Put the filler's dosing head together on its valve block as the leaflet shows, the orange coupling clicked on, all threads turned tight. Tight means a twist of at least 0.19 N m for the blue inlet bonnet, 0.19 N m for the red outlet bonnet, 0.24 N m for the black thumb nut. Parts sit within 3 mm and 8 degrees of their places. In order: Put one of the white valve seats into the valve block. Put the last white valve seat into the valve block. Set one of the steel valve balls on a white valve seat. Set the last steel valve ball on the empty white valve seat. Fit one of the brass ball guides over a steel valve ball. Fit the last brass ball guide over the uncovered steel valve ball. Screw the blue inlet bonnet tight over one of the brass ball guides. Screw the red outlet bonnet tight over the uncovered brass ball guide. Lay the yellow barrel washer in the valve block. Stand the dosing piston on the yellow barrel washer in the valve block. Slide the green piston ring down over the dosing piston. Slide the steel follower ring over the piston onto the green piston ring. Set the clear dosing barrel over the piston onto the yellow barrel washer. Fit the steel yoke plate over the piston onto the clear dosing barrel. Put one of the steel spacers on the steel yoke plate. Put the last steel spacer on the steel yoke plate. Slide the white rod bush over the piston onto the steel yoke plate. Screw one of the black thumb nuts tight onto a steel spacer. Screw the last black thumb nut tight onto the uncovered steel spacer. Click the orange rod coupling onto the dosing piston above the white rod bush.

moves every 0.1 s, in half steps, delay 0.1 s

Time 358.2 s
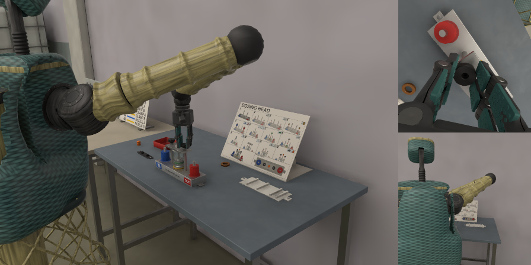C517 R481624613500600500412500548029e532515517

R500498500501604498500e496492502
R500498500498604499500
R500498500498604499500e497490505
R499498502499602497500
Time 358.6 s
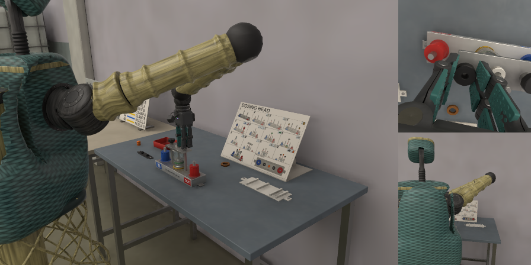C517 R481624613499600500471500596029e532513518

R499498502499604497500e496488507
R499498502498604499500
R499498502500602500500e495488504
R499498502500604500500e494486506
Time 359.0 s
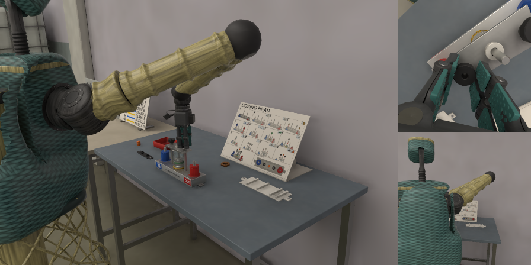C517 R481624613500600500545500589029e531511519

R499498502498604499500e494486506
R499498502499604497500
R501496503501604498500e493486508
R501496503501604498500
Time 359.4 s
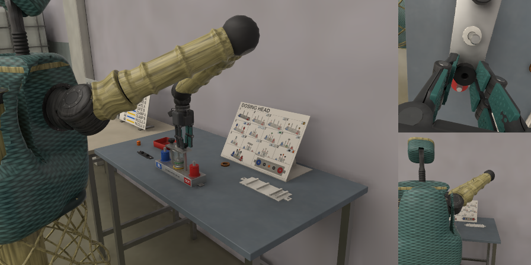C517 R480624613500600500595500532029e529508520

R501496503501604498500e491482507
R501496503499604497500e493488508
R501496503499604497500
R501496503499602497500e489478510
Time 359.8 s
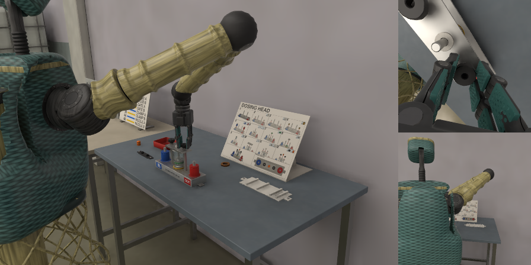C517 R480624613499600500590501457029e528505521

R502496504499602497500
R502496504499604497500e488476512
R502496504499604497500e488476512
R503496502499604497500e486472512
